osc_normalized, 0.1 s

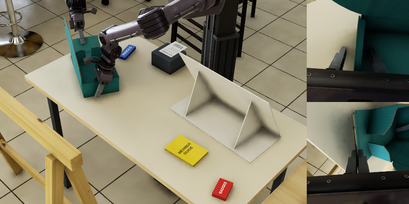R 509 -214 49, 0 74 -67, 0 67 74, 2. L 522 140 24, 38 0 -92, 1 -100 0, 48. Base. Camera 747 1657 1240, -23 -73 -65, -95 30 0

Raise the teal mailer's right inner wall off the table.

[-0.001, -0.003, 0.001, 0.005, 0.005, 0.001, 0.92, -0.011, -0.002, 0.052, 0.000, 0.000, 0.000, 0.12, 0.000, 0.000, 0.000]
